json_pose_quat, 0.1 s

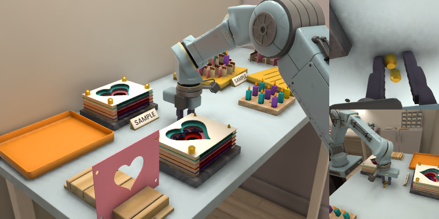R 635 -236 812, 0 0 -100, 100 -2 0, 24. Base. Camera 114 467 1264, 59 -69 -42, -76 -65 -2
{"arm": {"position": [0.635, -0.236, 0.812], "rotation": [0.000, -0.714, -0.700, 0.000], "gripper": 0.024}, "base": [0.000, 0.000, 0.000]}

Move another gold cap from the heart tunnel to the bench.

{"arm": {"position": [0.633, -0.237, 0.820], "rotation": [0.001, -0.714, -0.700, -0.001]}}
